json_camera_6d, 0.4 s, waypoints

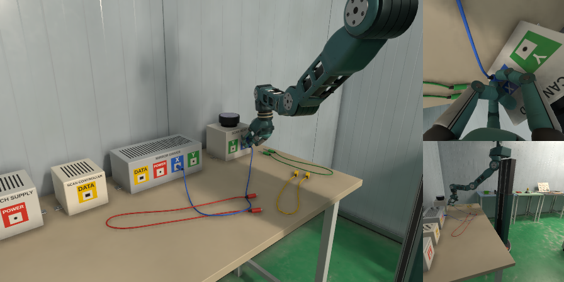R 162 21 1291, -34 66 67, -55 -72 43, 21, tips 0 29 105, 11 7 149, -12 7 149. Base. Camera 1324, 0 -94 -33
{"arm": {"position": [0.162, 0.021, 1.291], "rotation": [-0.763, 0.220, -0.608, -0.550, -0.716, 0.430], "gripper": 0.021, "thumb": [0.000, 0.029, 0.105], "index": [0.011, 0.007, 0.149], "middle": [-0.012, 0.007, 0.149]}, "base": [0.000, 0.000, 0.000]}

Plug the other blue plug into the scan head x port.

{"arm": {"position": [0.162, 0.020, 1.289], "rotation": [-0.762, 0.219, -0.610, -0.550, -0.717, 0.429], "gripper": 0.026, "thumb": [0.000, 0.030, 0.106], "index": [0.020, 0.012, 0.147], "middle": [-0.021, 0.012, 0.148]}, "base": [0.000, 0.000, 0.000]}
